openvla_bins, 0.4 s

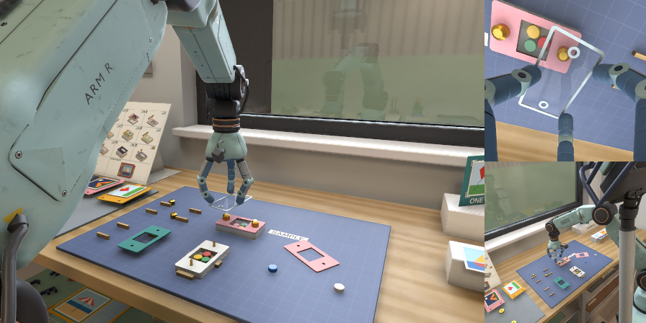R -35 77 738, 0 97 26, -79 -16 60, 63, tips 0 -36 147, 34 20 147, -38 23 146. Base. Camera 338, 0 -97 -26

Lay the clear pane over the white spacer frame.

109 145 63 129 109 123 111 128 128 128 128 128 128 128 128 128 128 128 128
